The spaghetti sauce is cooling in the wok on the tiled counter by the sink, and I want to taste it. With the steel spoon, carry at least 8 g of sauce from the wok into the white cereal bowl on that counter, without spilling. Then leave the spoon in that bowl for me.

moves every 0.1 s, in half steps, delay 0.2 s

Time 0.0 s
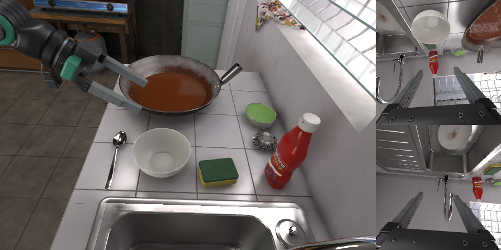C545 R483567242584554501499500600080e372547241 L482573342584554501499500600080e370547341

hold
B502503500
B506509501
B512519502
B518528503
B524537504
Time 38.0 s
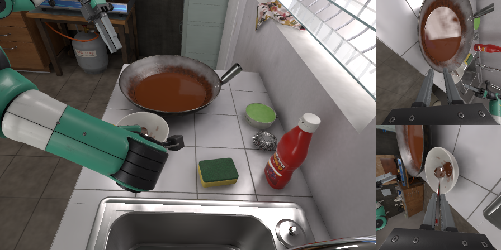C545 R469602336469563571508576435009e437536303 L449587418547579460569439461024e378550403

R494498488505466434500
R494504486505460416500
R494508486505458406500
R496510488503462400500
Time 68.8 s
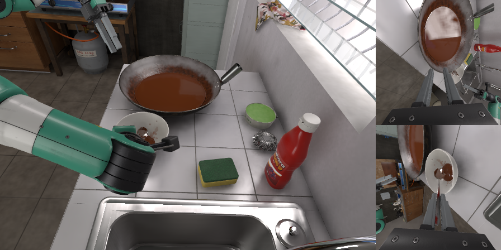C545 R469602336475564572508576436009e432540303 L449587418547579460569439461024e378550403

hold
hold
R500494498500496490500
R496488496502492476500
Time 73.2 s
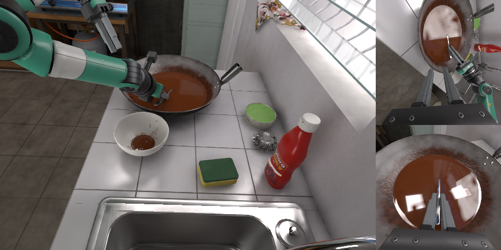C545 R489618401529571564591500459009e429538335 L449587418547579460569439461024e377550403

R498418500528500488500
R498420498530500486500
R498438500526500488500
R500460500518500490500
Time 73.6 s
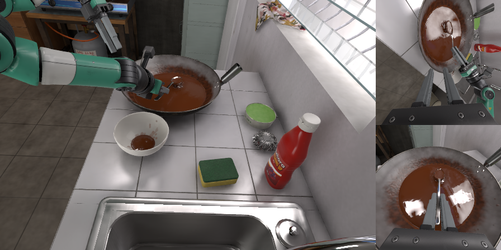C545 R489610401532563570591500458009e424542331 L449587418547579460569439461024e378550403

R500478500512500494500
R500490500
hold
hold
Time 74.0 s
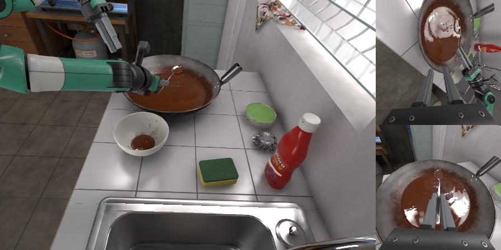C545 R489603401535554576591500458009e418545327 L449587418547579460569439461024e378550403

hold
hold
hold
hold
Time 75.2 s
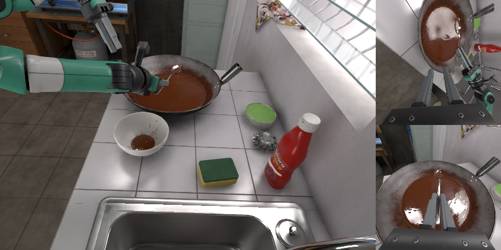C545 R489603401535554577591500458009e418545326 L449587418547579460569439461024e378550403

R494500484
R488500462
R477500426
R467500390498500500500
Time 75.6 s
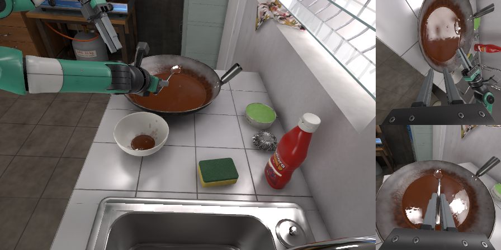C545 R488603400535554577591500458009e418545326 L449587418547579460569439461024e378550403

R457498360498500502500
R452496341496500502500
R448496331496500502500
R446496329494500502500
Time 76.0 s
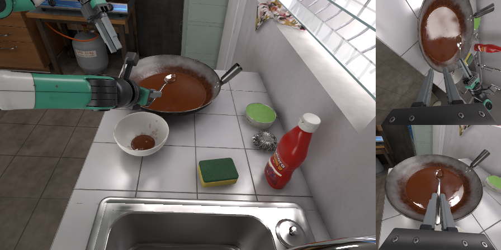C545 R483603383535555576591500458009e409549319 L449587418547579460569439461024e378550403

R446498329492500504500
R448500331492500504500
R452504345492500504500
R457510366
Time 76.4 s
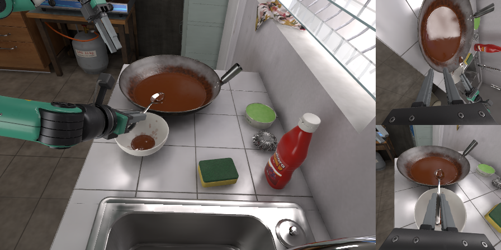C545 R475603355534557574591500458009e397551313 L448587418547579460569439461024e378550403

R469514402498500502500
R481518436502500500500
R490516466504500504500
R496510484502500512500
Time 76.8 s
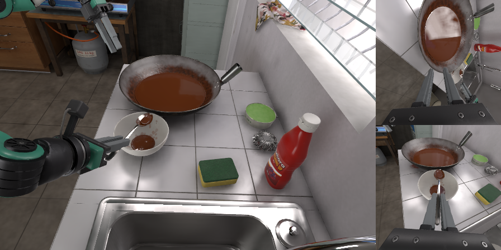C545 R469604335534559573591500458009e395551312 L449587418547579460569439461024e378550403

R498502496502502534500
R500496500499506558500
R500492502499512578500
R500490504499516588500
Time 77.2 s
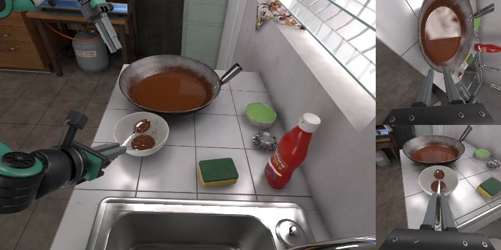C545 R468606332528561574590509458009e398551311 L448587418547579460569439461024e378550403

R502488508499522592500
R502488510499526594500
R504488512497532594500
R504488512495536592500
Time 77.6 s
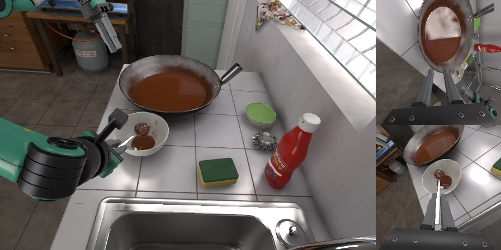C545 R468604333504569572572548450009e409549307 L449587418547579460569439461024e377550403

R504488512495538584500
R504490512495538574500
R504494510495530556500
R504496508498520536500
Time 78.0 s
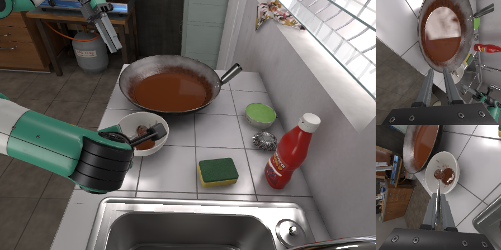C545 R469603335483567572531573439009e423544305 L449587418547579460569439461024e377550403

hold
hold
hold
hold
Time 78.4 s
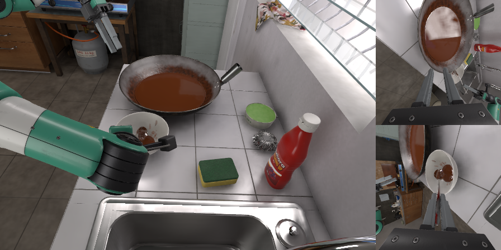C545 R469602336478565573509576436009e429541304 L449587418547579460569439461024e377550403

hold
hold
hold
hold
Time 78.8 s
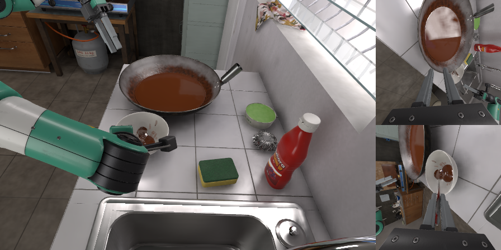C545 R469602336478564573508576436009e429541304 L449587418547579460569439461024e378550403

hold
hold
hold
hold
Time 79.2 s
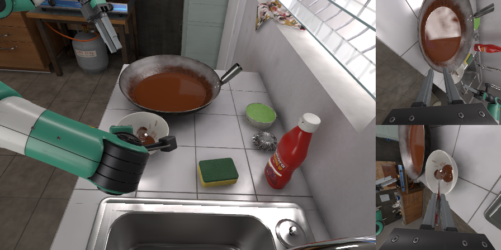C545 R469602336478564573508576436009e429541304 L449587418547579460569439461024e378550403

hold
hold
hold
hold
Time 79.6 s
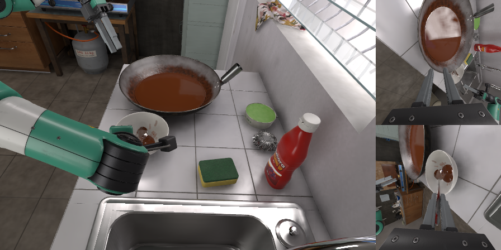C545 R469602336478564573508576436009e429541304 L449587418547579460569439461024e378550403

hold
hold
hold
hold
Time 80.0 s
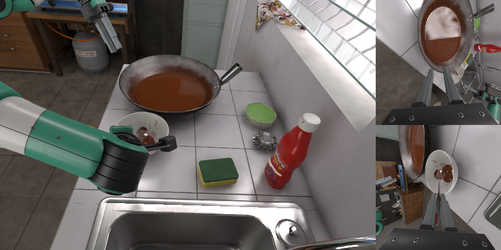C545 R469602336478564573508576436009e429541304 L449587418547579460569439461024e378550403

R500500500496494492500
R498502498492486482500
R498506498484472462500
R498510496479458444500
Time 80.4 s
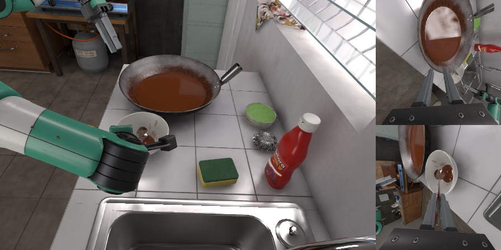C545 R469602336478566572513575435009e428542304 L449587418547579460569439461024e378550403

R498514496473446428500
R498516494469438416500
R498518494465434412500
R498516494465436412500
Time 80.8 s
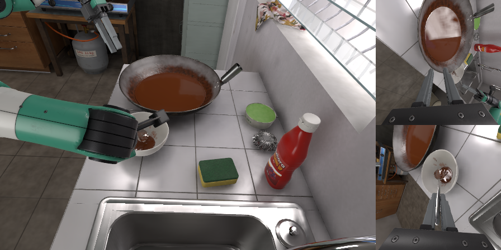C545 R469604336488581557553554434009e418546309 L449587418547579460569439461024e378550403

R498516496469444424500
R500514496477456440500
R500512498484470458500
R502510498490482474500
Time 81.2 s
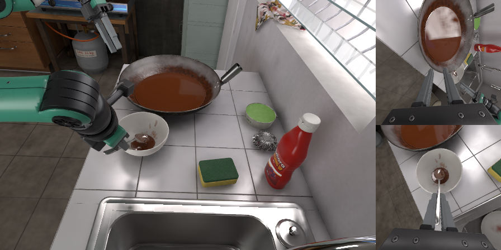C545 R469607335508590542585516449009e406550312 L448587418547579460569439461024e378550403

R500510498
R500508500498496494500
R500506500
hold
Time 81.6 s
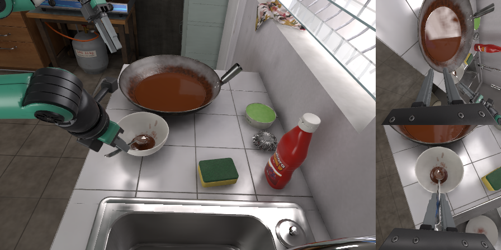C545 R469608335517591538591500458009e399551313 L449587418547579460569439461024e378550403

R500502500
hold
hold
hold
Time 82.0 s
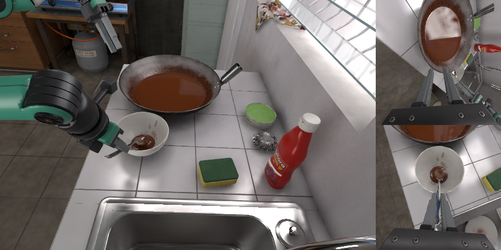C545 R469609335518591538591500458009e398551313 L449587418547579460569439461024e378550403

hold
hold
hold
hold
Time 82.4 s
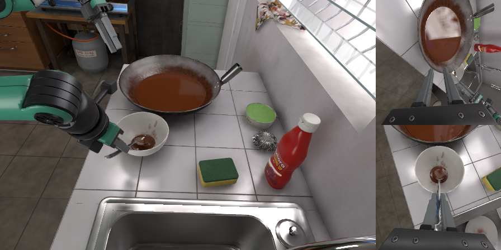C545 R469609335518591539591500458009e398551313 L449587418547579460569439461024e378550403

hold
hold
hold
hold
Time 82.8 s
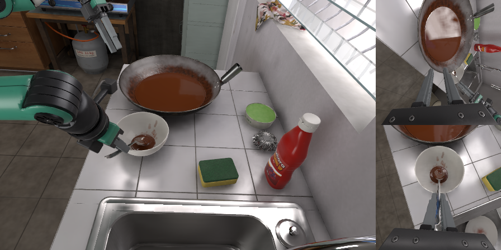C545 R469609335518591539591500458009e398551313 L449587418547579460569439461024e378550403

hold
hold
hold
R500500500500500500515
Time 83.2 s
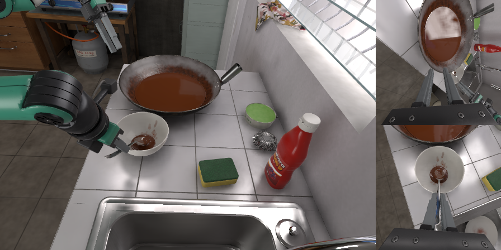C545 R469609335518591539591500458009e398551313 L449587418547579460569439461024e378550403

hold
hold
hold
hold
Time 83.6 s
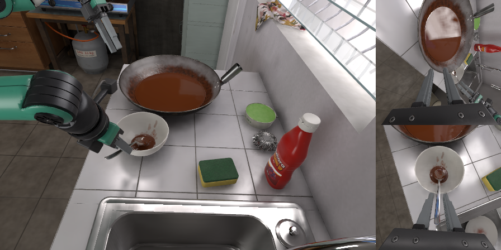C545 R469609335518591538591500458024e398551313 L449587418547579460569439461024e378550403

R500492500
R500482500
R500464500
R500448500500500500514
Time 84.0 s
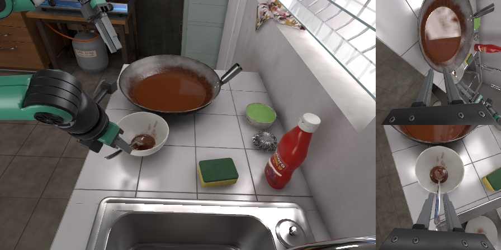C545 R469608335518591539591500458024e398551313 L449587418547579460569439461024e378550403

R500430500
R500418500500500500531
R500414500
R498416500500500500523
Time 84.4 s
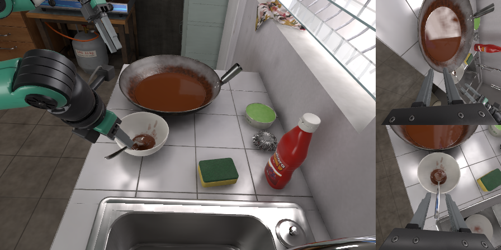C545 R469600334518591538591499458045e398551313 L449587418547579460569439461024e378550403

R498428502
R500442502500500502507
R500460502
R500474500
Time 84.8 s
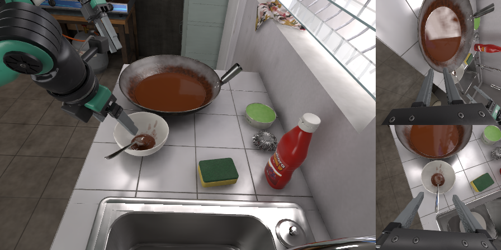C545 R469587335519591538591499458080e401550312 L449587418547579460569439461024e378550403

R500486500
hold
hold
hold
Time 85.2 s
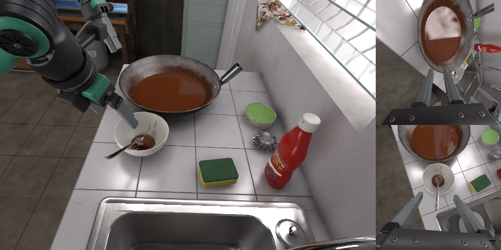C545 R469583335518591538591500458080e403550312 L449587418547579460569439461024e378550403

hold
hold
hold
hold
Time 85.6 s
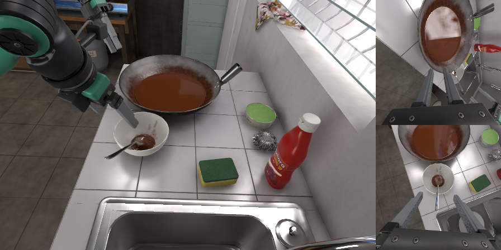C545 R469583335518591538591500458080e404550312 L449587418547579460569439461024e378550403

hold
hold
hold
hold
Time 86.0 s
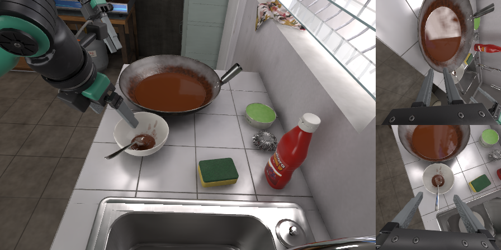C545 R469583335518591538591500458080e404550312 L449587418547579460569439461024e378550403

hold
hold
hold
hold
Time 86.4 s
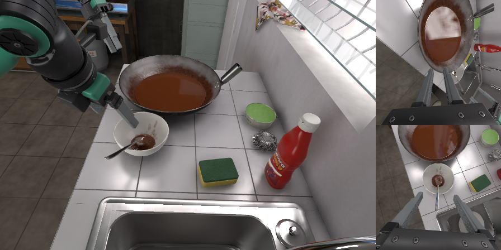C545 R469583335518591538591500458080e404550312 L449587418547579460569439461024e378550403

hold
hold
hold
hold
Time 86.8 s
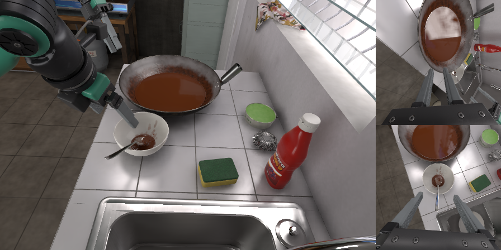C545 R469583335518591538591500458080e404550312 L449587418547579460569439461024e378550403

done
